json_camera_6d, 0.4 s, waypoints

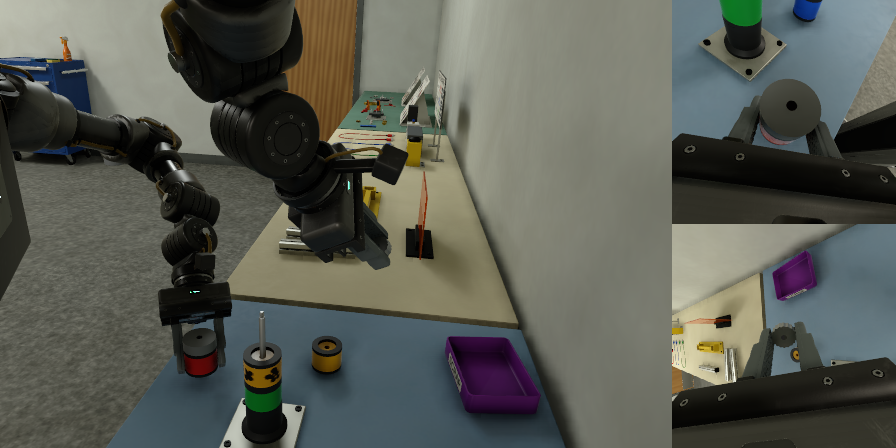R 47 26 559, 52 51 68, 0 80 -60, 26. L -208 213 753, 23 86 -46, -95 9 -31, 49. Base. Camera 528, 4 -93 -37
{"right": {"position": [0.047, 0.026, 0.559], "rotation": [0.853, -0.315, -0.416, 0.003, 0.800, -0.600], "gripper": 0.026}, "left": {"position": [-0.208, 0.213, 0.753], "rotation": [0.223, -0.503, -0.835, -0.948, 0.087, -0.305], "gripper": 0.049}, "base": [0.000, 0.000, 0.000]}

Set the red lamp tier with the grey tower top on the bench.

{"right": {"position": [0.047, 0.026, 0.559], "rotation": [0.853, -0.315, -0.417, 0.003, 0.800, -0.600], "gripper": 0.000}, "left": {"position": [-0.209, 0.230, 0.760], "rotation": [0.223, -0.503, -0.835, -0.948, 0.087, -0.306], "gripper": 0.040}, "base": [0.000, 0.000, 0.000]}
